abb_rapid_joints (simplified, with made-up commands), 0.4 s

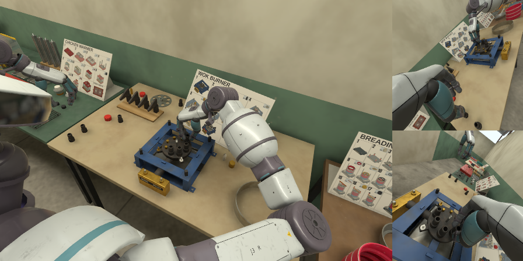R joints 95 41 -59 104 95 -76 -34, 683 -52 138, 0 0 -100, -1 100 0, 9, tips 21 43 153, 34 72 155, 9 71 154. L joints 90 106 -55 130 107 -53 -11, 496 435 239, 0 0 -100, -82 57 0, 36, tips 21 -30 153, 34 -86 155, 9 -86 155. Torso joints 388. Base. Camera 102 -351 768, 67 30 -68, 46 -88 6
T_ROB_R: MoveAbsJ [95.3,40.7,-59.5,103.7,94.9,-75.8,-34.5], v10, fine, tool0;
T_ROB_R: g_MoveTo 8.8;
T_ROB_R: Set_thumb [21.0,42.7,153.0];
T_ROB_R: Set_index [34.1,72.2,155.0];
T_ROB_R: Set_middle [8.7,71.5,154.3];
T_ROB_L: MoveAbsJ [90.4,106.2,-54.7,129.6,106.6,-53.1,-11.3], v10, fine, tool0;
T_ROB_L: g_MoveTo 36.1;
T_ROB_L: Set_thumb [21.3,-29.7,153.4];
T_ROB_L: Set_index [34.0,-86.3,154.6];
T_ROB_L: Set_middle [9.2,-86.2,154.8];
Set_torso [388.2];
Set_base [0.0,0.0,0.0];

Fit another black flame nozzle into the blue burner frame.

T_ROB_R: MoveAbsJ [94.3,40.7,-59.9,103.6,93.8,-75.2,-34.5], v40, fine, tool0;
T_ROB_R: g_MoveTo 0.0;
T_ROB_R: Set_thumb [21.7,56.6,149.0];
T_ROB_R: Set_index [32.4,63.8,152.2];
T_ROB_R: Set_middle [8.5,65.7,152.0];
T_ROB_L: g_MoveTo 36.6;
T_ROB_L: Set_thumb [21.4,-28.7,153.4];
Set_base [0.0,0.1,0.0];
